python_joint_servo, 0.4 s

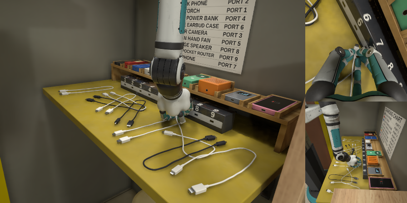R joints 34 78 102 -65 -43 108, 531 -133 18, 59 35 -73, 30 -93 -21, 16, tips 0 -17 147, 14 -5 147, 11 13 148, -3 14 146, -10 -11 146. Torso joints 964. Base. Camera 28 -582 300, 62 71 -34, 77 -64 5
arm.servo_j([0.599, 1.361, 1.782, -1.133, -0.753, 1.877])
arm.gripper.move(0.016)
arm.move_thumb(0.000, -0.017, 0.147)
arm.move_index(0.014, -0.005, 0.147)
arm.move_middle(0.011, 0.013, 0.148)
arm.move_ring(-0.003, 0.014, 0.146)
arm.move_little(-0.010, -0.011, 0.146)
torso.move(0.964)
base.move(0.000, 0.000, 0.000)

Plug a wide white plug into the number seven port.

arm.servo_j([0.597, 1.376, 1.769, -1.129, -0.754, 1.874])
arm.gripper.move(0.000)
arm.move_thumb(0.000, -0.012, 0.145)
arm.move_index(0.010, -0.003, 0.144)
arm.move_middle(0.006, 0.008, 0.144)
arm.move_ring(-0.006, 0.008, 0.144)
arm.move_little(-0.010, -0.003, 0.144)
